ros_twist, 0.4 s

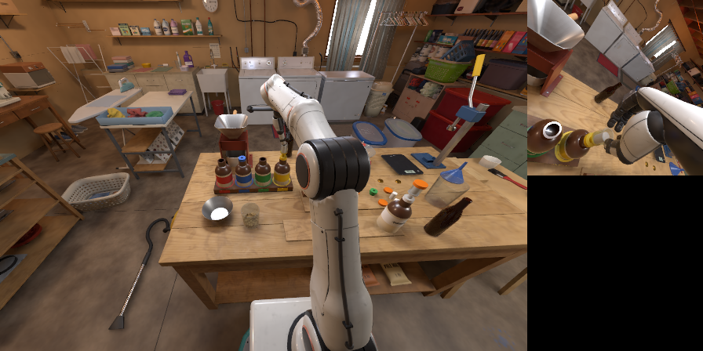R 786 10 309, -6 -20 -98, 96 -29 0, 24, tips 22 42 177, 34 87 178, 9 89 179, -14 58 86, -31 57 78. Base. Camera 26 152 748, 75 -4 -66, -5 -100 0

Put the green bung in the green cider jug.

twist: {linear: {x: 0.000, y: 0.000, z: 0.000}, angular: {x: 0.00, y: 0.00, z: 0.00}}
gripper: {position: 0.032}
thumb: {thumb_x: 0.000, thumb_y: -0.002, thumb_z: 0.000}
index: {index_x: 0.000, index_y: 0.007, index_z: 0.000}
middle: {middle_x: 0.000, middle_y: 0.004, middle_z: -0.003}
ring: {ring_x: 0.000, ring_y: 0.000, ring_z: 0.011}
little: {little_x: 0.002, little_y: -0.004, little_z: 0.011}
cmd_vel: {linear: {x: 0.000, y: 0.000}, angular: {z: 0.000}}
